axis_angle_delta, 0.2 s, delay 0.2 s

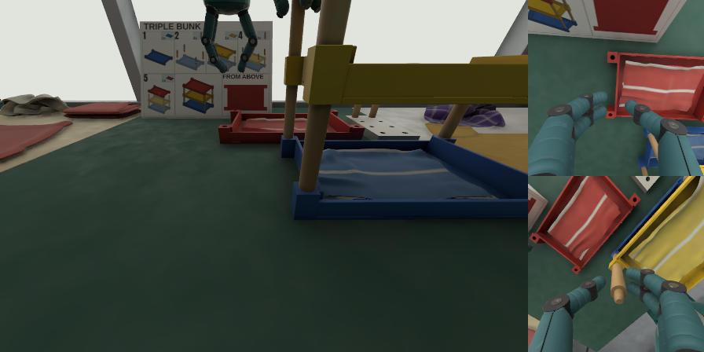R 496 -41 220, 1 -3 -100, -70 -71 2, 28, tips 0 -23 145, 12 22 147, -12 22 146. L 656 73 149, 0 0 -100, 0 -100 0, 24, tips 0 21 146, 12 -20 147, -12 -20 147. Base. Head 0 32. Camera 187 0 145, 85 0 -53, 0 -100 0

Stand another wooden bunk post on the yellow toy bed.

right position: 2.1 -2.6 3.7; rotation: 0.91 -0.01 -0.41 2.4; gripper: 2.9; thumb: 0.0 -0.1 0.0; index: 0.0 0.1 0.0; middle: 0.0 0.1 0.0
left position: 0.0 0.0 0.0; gripper: 2.4; thumb: 0.0 0.0 0.0; index: 0.0 0.0 0.0; middle: 0.0 0.0 0.0
base: 0.0 0.0 0.0
